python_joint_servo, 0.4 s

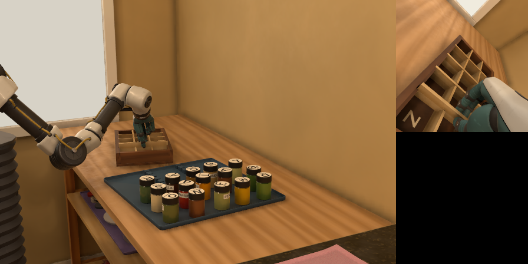R joints 34 28 98 50 -90 -39, 567 -320 61, 12 -8 -99, 68 73 2, 1, tips 15 38 124, 21 54 125, 5 55 124, -10 40 66, -21 39 60. Torso joints 252. Base. Camera -860 -1678 637, 76 59 -26, 61 -79 -1
arm.servo_j([0.592, 0.496, 1.719, 0.878, -1.569, -0.677])
arm.gripper.move(0.001)
arm.move_thumb(0.015, 0.038, 0.124)
arm.move_index(0.021, 0.054, 0.125)
arm.move_middle(0.005, 0.055, 0.124)
arm.move_ring(-0.010, 0.040, 0.066)
arm.move_little(-0.021, 0.039, 0.060)
torso.move(0.252)
base.move(0.000, 0.000, 0.000)

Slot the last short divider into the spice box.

arm.servo_j([0.581, 0.494, 1.718, 0.875, -1.559, -0.682])
arm.gripper.move(0.000)
arm.move_thumb(0.015, 0.044, 0.122)
arm.move_index(0.020, 0.050, 0.124)
arm.move_middle(0.005, 0.052, 0.123)
arm.move_ring(-0.011, 0.040, 0.066)
